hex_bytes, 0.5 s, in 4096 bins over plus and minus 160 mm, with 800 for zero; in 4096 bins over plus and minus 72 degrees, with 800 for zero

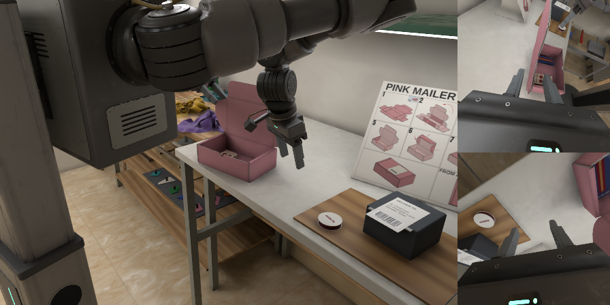R 156 406 830, 24 96 14, -42 -3 91, 62. L -39 346 1170, 61 56 -56, -66 -3 -75, 39. Base. Camera 526, -1 42 91, 100 2 0

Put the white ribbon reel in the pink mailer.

7881FB9E08D387DB1962C91D7F7A577FE8087F0B66800800800
